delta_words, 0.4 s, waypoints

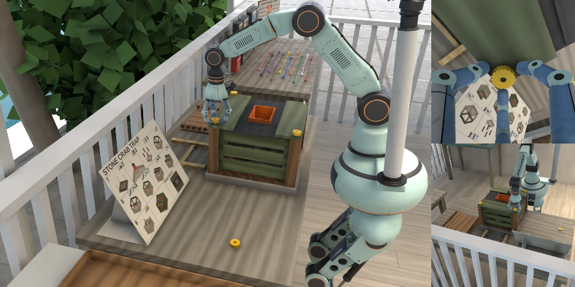R 16 673 1472, 1 100 0, 20 0 -98, 44, tips 0 -30 147, 26 15 147, -26 14 146. Base. Camera 951, 1 47 88, 100 -3 0

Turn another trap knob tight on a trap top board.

R down 1 away 1 ccw 48 close 30t500515500i489494500m512494500 B500500500
